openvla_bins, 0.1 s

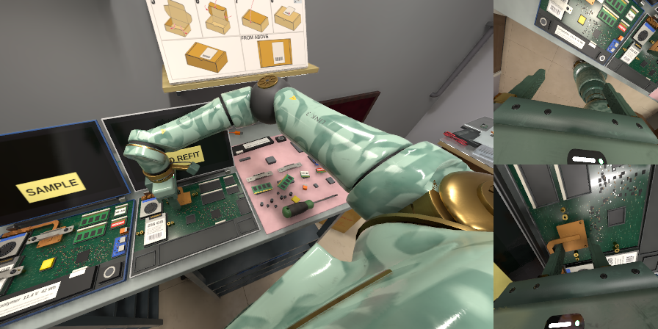R -223 109 518, -1 70 72, 33 68 -65, 44. L -415 135 152, 0 69 72, 81 -42 41, 110. Base. Head -36 46. Camera 476, 0 -69 -72

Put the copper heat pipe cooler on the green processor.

128 128 128 128 129 129 137 128 128 128 128 128 128 255 128 128 128 128 128
